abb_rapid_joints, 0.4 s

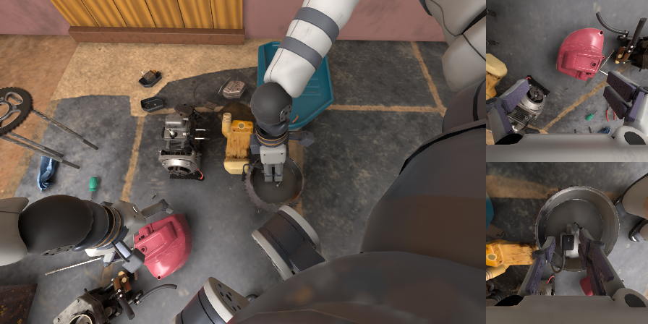R joints 146 45 33 134 -110 -51 43, 291 -215 242, -21 -1 -98, -70 70 15, 40. L joints 158 9 29 122 75 31 -70, 389 117 254, 0 0 -100, 0 100 0, 120. Torso joints 17. Camera 223 -38 727, 26 -25 -93, -69 -73 0
T_ROB_R: MoveAbsJ [146.2,44.8,33.4,133.9,-110.3,-50.7,43.4], vmax, fine, tool0;
T_ROB_R: g_MoveTo 40.4;
T_ROB_L: MoveAbsJ [158.2,8.8,29.0,122.4,75.3,31.3,-69.9], vmax, fine, tool0;
T_ROB_L: g_MoveTo 120.0;
Set_torso [17.1];

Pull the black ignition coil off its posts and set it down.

T_ROB_R: MoveAbsJ [153.4,46.8,33.4,138.3,-104.6,-53.1,41.3], vmax, fine, tool0;
